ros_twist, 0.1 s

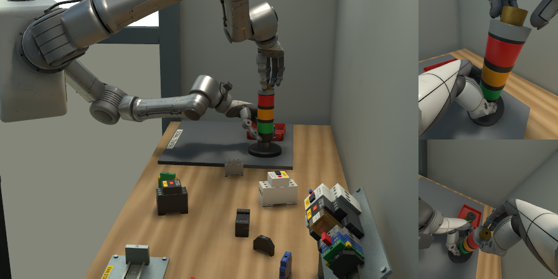R 727 -73 229, 0 0 -100, 76 65 0, 35, tips 14 25 134, 25 76 135, 7 76 135, -11 77 131. L 726 -72 65, 22 -66 -72, -94 -33 1, 40, tips 14 -23 133, 25 -79 135, 7 -80 135, -11 -73 132. Base. Camera -206 -1614 656, 41 85 -32, 90 -44 -1

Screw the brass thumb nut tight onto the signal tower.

right_twist: {linear: {x: 0.001, y: 0.007, z: -0.002}, angular: {x: 0.00, y: 0.00, z: 1.08}}
right_gripper: {position: 0.035}
right_thumb: {thumb_x: 0.000, thumb_y: 0.000, thumb_z: 0.000}
right_index: {index_x: 0.000, index_y: 0.000, index_z: 0.000}
right_middle: {middle_x: 0.000, middle_y: 0.000, middle_z: 0.000}
right_ring: {ring_x: 0.000, ring_y: 0.000, ring_z: 0.000}
left_twist: {linear: {x: 0.000, y: 0.000, z: 0.000}, angular: {x: 0.00, y: 0.00, z: 0.00}}
left_gripper: {position: 0.025}
left_thumb: {thumb_x: 0.000, thumb_y: 0.000, thumb_z: 0.000}
left_index: {index_x: 0.000, index_y: 0.000, index_z: 0.000}
left_middle: {middle_x: 0.000, middle_y: 0.000, middle_z: 0.000}
left_ring: {ring_x: 0.000, ring_y: 0.000, ring_z: 0.000}
cmd_vel: {linear: {x: 0.000, y: 0.000}, angular: {z: 0.00}}
